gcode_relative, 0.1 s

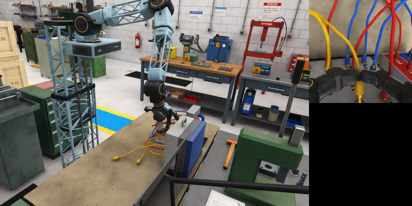R 679 -181 153, 22 30 -93, 10 94 32, 0, tips 0 -15 159, 30 94 177, 0 8 161, -30 94 177. Base. Camera 925 -1160 746, -29 87 -40, 94 34 5

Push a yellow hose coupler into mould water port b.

G91 G1 X1.6 Y0.0 Z-1.5
